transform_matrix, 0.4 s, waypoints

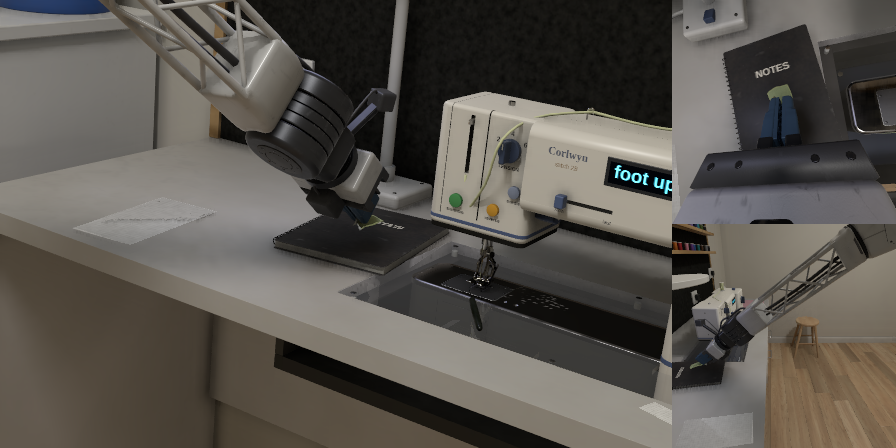R 329 1154 818, 0 77 -64, 100 0 0, 2. Camera 1026 41 1213, -52 79 -31, 82 57 9
matrix: 0.001 1.000 0.001 0.329 0.643 -0.001 0.766 1.154 0.766 0.000 -0.643 0.818; gripper: 0.002

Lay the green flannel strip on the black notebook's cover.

matrix: -0.018 1.000 -0.019 0.316 0.654 0.026 0.756 1.169 0.756 0.001 -0.654 0.799; gripper: 0.000
